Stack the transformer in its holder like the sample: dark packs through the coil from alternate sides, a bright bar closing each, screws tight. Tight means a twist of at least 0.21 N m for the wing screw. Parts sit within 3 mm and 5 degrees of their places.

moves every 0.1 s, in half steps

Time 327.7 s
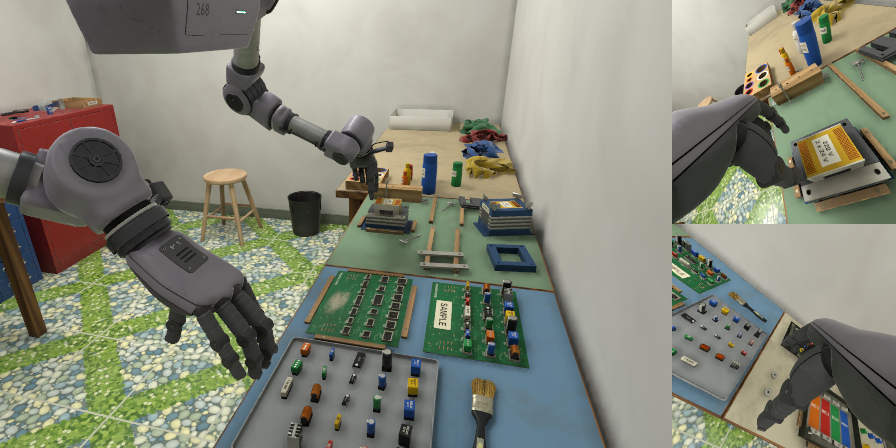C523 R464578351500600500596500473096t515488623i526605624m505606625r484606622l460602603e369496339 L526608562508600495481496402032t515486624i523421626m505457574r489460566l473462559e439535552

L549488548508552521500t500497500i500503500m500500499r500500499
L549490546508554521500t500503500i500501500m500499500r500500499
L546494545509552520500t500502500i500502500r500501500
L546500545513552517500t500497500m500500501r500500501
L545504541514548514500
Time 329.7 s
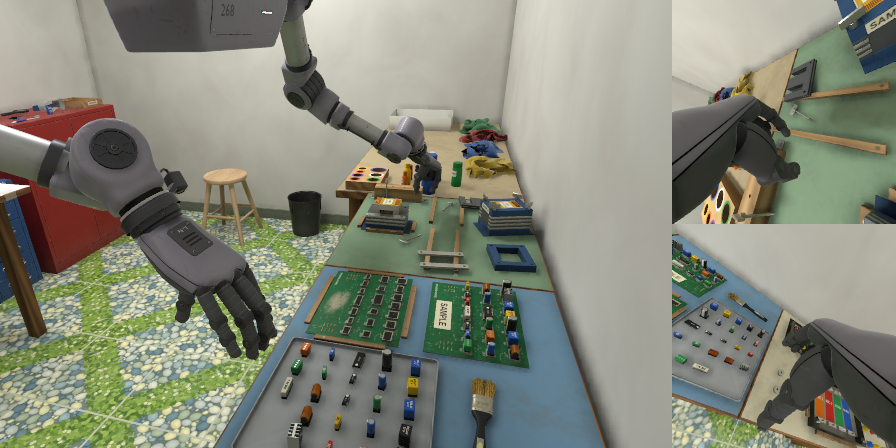C523 R464578361500600500592500462096t515488623i526605624m505606625r484606622l460602603e367496357 L572614582487597518414498450025t515481624i523426626m505456575r489460566l473462559e478534565

B523550447
B522547450
B518538459
B512526472
B505512487
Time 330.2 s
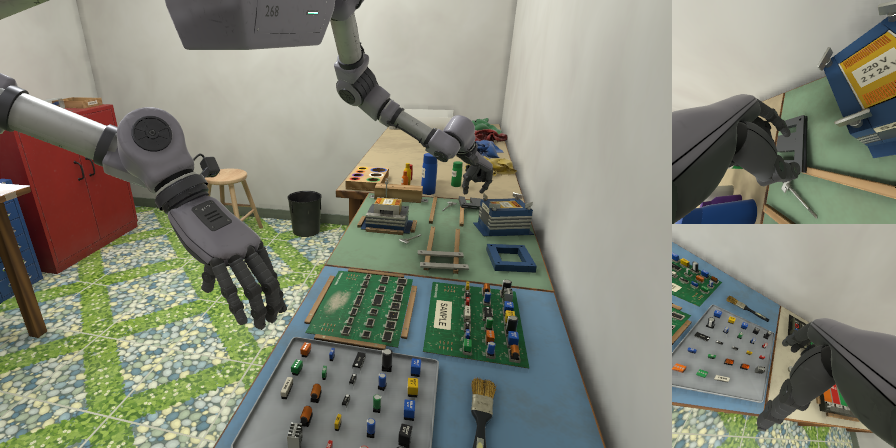C523 R466578375500600500585500448096t515488623i526605624m505606625r484606622l460602603e370496388 L607614576490597520407498463025t515481624i523426626m505456575r489460566l473462559e513534575

hold
hold
hold
hold
hold
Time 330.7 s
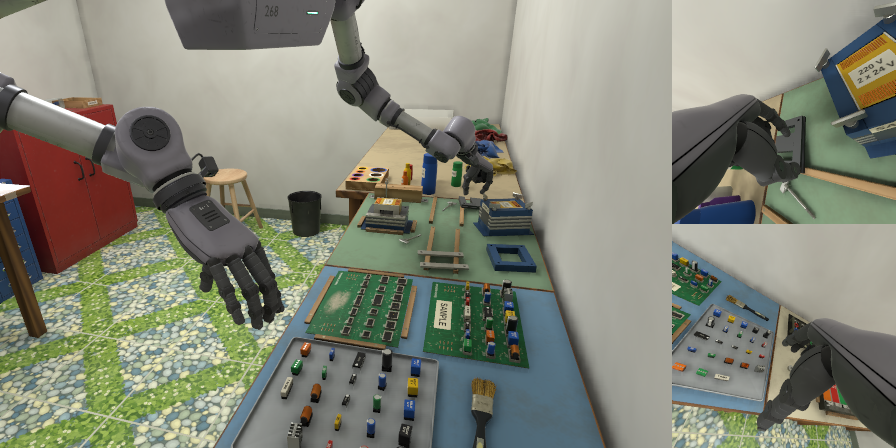C523 R465578375500600500585500448096t515488623i526605624m505606625r484606622l460602603e370496389 L606614576490597520407498463025t515481624i523426626m505456575r489460566l473462559e514534575

hold
hold
L505498507503504501500
L509496514504510501500
L514502520507518502500
L515510524510524503500
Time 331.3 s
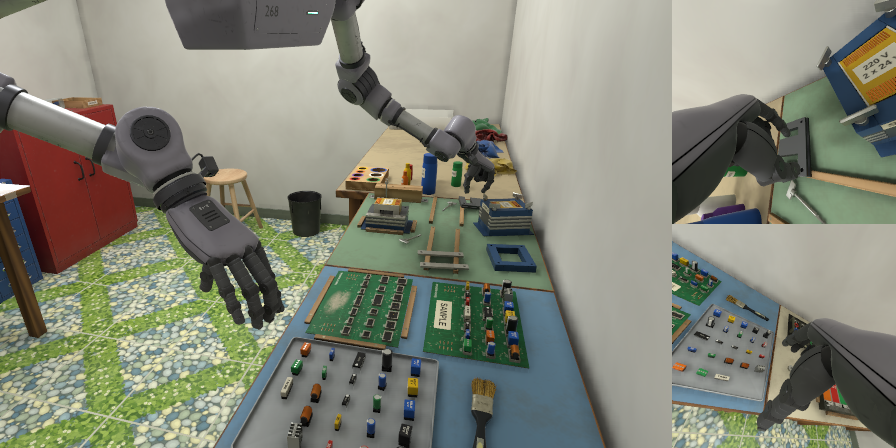C523 R465578375500600500585500448096t515488623i526605624m505606625r484606622l460602603e370496389 L608614579491597524404498471025t515481624i523426626m505456575r489460566l473462559e515533576

L519516529512530504500
L522520532514534503500
L520524531513530502500
L515524522509524501500
L508522516506516500500
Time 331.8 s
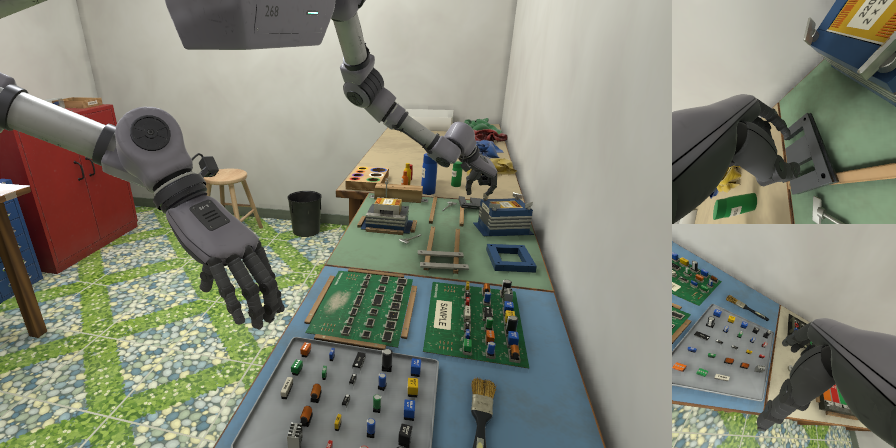C523 R465578375500600500585500448096t515488623i526605624m505606625r484606622l460602603e370496389 L613620587496593536400497497025t515481624i523426626m505456575r489460566l473462559e519535572

L507516512504508499500
L502508506502504499500
L503502501
L500500500
hold
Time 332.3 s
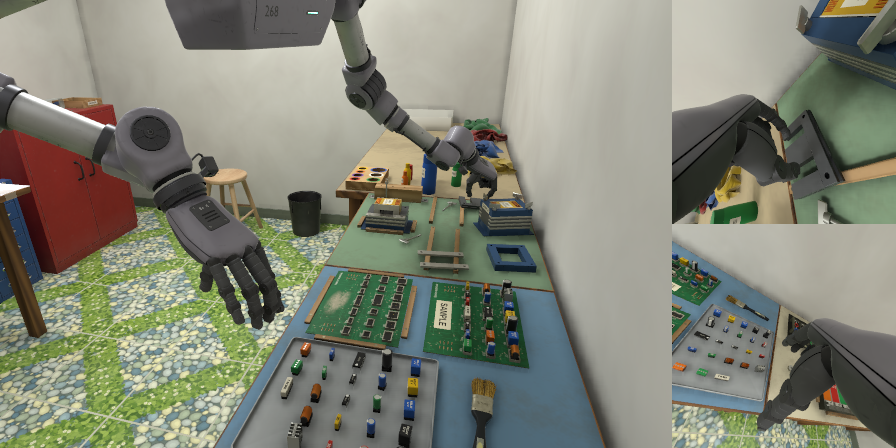C523 R465578375500600500585500448096t515488623i526605624m505606625r484606622l460602603e370496389 L614622589498592538400498502025t515481624i523426626m505456575r489460566l473462559e520536571

hold
hold
hold
L498500501
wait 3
L501514497
